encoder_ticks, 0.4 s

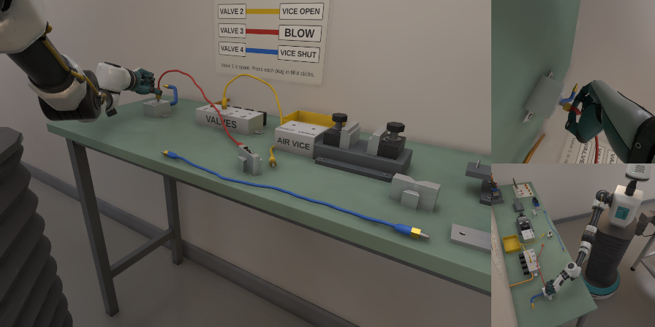R joints 49 0 34 -73 -29 2, 752 -325 936, 35 -87 -35, 93 37 1, 1, tips 18 35 106, 19 57 108, 6 45 63, -10 43 56, -22 42 51. Torso joints 347. Base. Camera -417 -397 1181, 90 -17 -41, -18 -98 0
2609,2047,2440,1222,1713,2069,1,18,35,106,19,57,108,6,45,63,-10,43,56,-22,42,51,347,0,0,2048

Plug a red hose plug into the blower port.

2618,2035,2458,1342,1684,1961,0,21,57,92,24,36,92,6,45,63,-10,43,56,-21,41,51,347,0,0,2048
